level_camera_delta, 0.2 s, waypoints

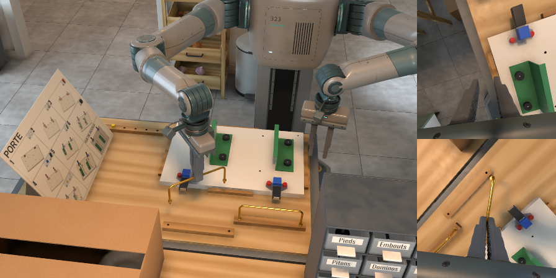R -39 976 998, 0 100 -1, -47 1 88, 5. L 323 1006 1127, 0 100 0, -95 0 31, 30. Base. Camera 1935, -1 65 76, 100 1 0

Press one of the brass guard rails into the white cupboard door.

R498477632502409499495 L500500500 B500499500
